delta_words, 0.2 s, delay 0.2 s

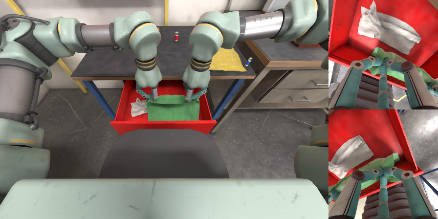R 110 369 315, 0 100 1, 50 0 -87, 3, tips 0 -9 144, 7 5 143, -8 6 143. L -57 370 320, 0 100 0, 50 0 87, 0, tips 0 7 144, 10 -6 144, -5 -3 143. Base. Head 0 55. Camera 1185, -1 83 56, 100 1 0

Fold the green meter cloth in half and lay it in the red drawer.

R down 5 away 25 tipleft 1 close 3t500511494i489493492m511493492 L left 1 down 4 away 30 tipaway 0 close 1t500489494i487507492m512507492 B500500500
